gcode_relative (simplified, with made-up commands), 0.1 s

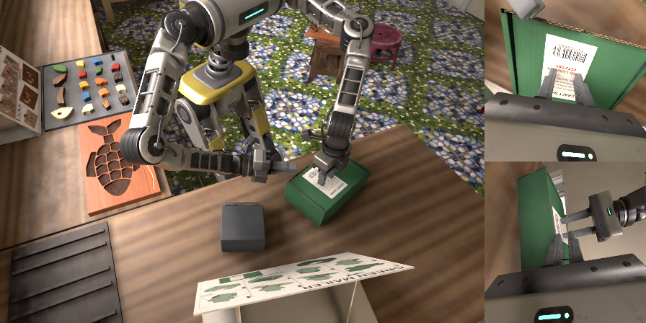R 389 -114 100, 75 66 -6, 9 0 100, 12. L 477 -63 91, 3 0 -100, 7 100 0, 33. Base. Camera 703 -662 867, -44 46 -77, 72 70 0

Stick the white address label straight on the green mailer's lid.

T2 G91 G1 X-1.9 Y-0.5 Z6.0
